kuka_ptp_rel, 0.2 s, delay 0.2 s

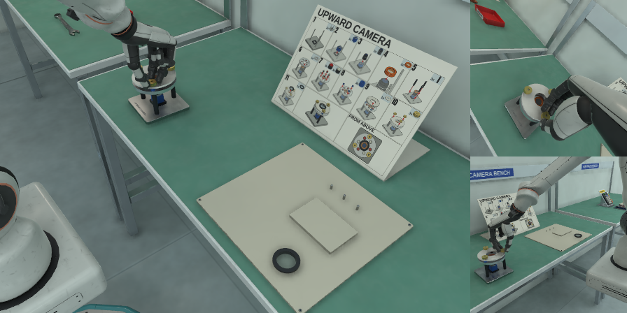R joints -33 10 118 -36 21 36, 556 309 122, 0 0 -100, 95 31 0, 15, tips 21 47 176, 34 83 178, 9 85 179, -14 60 79, -31 59 73. Torso joints 503. Camera 101 -565 720, 48 56 -68, 76 -65 0

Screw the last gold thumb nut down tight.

PTP_REL {A1 -4.36, A2 2.91, A3 -3.78, A4 -9.02, A5 15.22, A6 16.62}
GRIP(0.4)
